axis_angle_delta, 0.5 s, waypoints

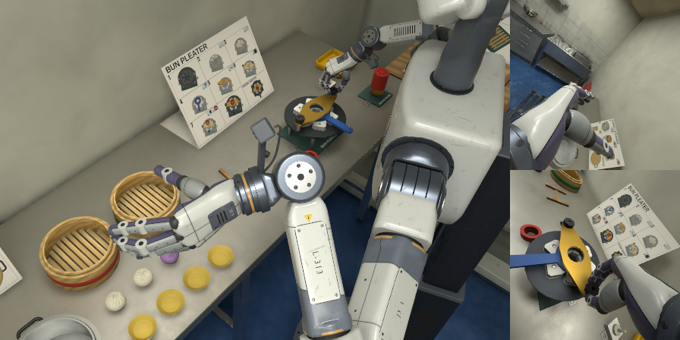R 334 -564 136, 0 -1 -100, 92 40 -1, 21, tips 15 28 124, 25 63 126, 6 64 125, -10 42 56, -22 42 51. L 438 474 667, 98 -4 -22, -3 -100 4, 96, tips 15 12 123, 21 -106 124, 4 -106 125, -13 -107 122, -28 -104 102. Base. Camera 158 839 1220, 20 -64 -74, -94 -35 4

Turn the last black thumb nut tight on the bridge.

right position: 0.0 0.0 0.0; rotation: 0.01 -0.01 -1.00 31.4; gripper: 0.6; thumb: 0.2 1.3 -0.4; index: -0.2 -0.8 -0.3; middle: 0.0 -0.7 -0.3; ring: -0.1 0.1 0.0; little: 0.1 0.0 0.1
left position: 0.0 0.0 0.0
base: 0.0 0.0 0.0
